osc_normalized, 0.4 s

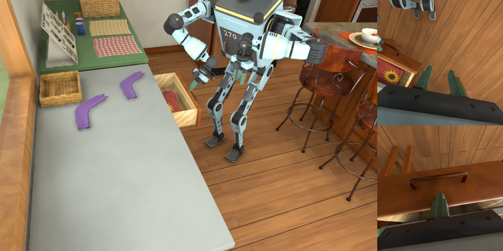R 415 -79 755, 59 -21 -78, 34 94 0, 0. L 415 244 970, 0 0 -100, 15 99 0, 40. Base. Camera 1544 895 1741, -57 -49 -65, -69 73 5

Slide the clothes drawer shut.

[0.229, -0.126, -0.006, -0.041, -0.111, -0.028, 1.00, 0.000, 0.000, 0.000, 0.000, 0.000, 0.000, 0.27, 0.000, 0.000, 0.000]
